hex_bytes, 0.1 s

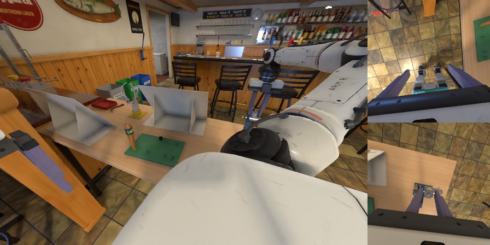R 368 318 554, 0 100 -1, 95 -1 -31, 38. L -262 239 64, 0 100 0, 41 0 91, 128. Base. Head -66 34. Camera 1394, 0 57 82, 100 0 0

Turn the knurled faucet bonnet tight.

7F97FB7FC8007F1553B46800800800800800800000800800800800800
